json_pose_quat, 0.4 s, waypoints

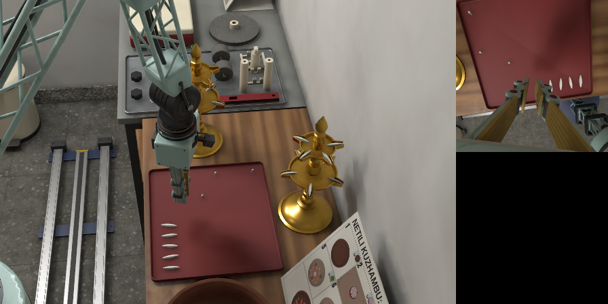R 374 -464 114, 0 0 -100, -96 29 0, 16. Camera -563 -461 1283, 67 -9 -74, -11 -99 2
{"arm": {"position": [0.374, -0.464, 0.114], "rotation": [0.001, -0.595, 0.804, -0.002], "gripper": 0.016}}

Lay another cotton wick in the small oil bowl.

{"arm": {"position": [0.345, -0.451, 0.052], "rotation": [0.000, -0.648, 0.762, 0.000]}}
